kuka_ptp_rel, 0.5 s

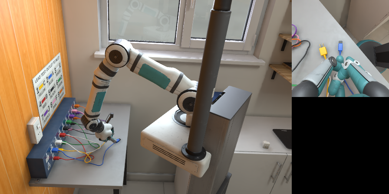R joints -25 58 105 130 -48 123, 499 43 65, 1 -63 -78, -59 62 -51, 22, tips 0 24 108, -23 9 81, 14 19 146, 4 -8 128, -23 -8 146. Torso joints 872. Base. Camera -285 824 944, 51 -71 -48, -80 -60 5

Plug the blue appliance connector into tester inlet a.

PTP_REL {A1 0.98, A2 0.92, A3 -0.30, A4 -0.85, A5 0.26, A6 0.47}
GRIP(27.9)
